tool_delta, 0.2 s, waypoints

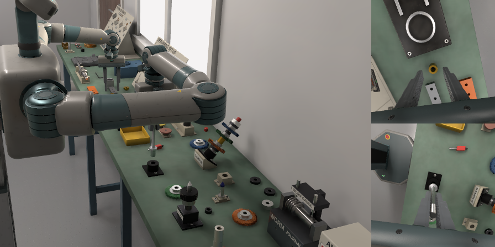R -79 697 1441, 0 100 0, 89 0 45, 12. L -331 826 2130, 0 100 0, -98 0 -21, 48. Base. Camera 1730, 2 43 90, 100 -5 0

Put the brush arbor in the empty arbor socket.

R501500505500500500488 B500500500
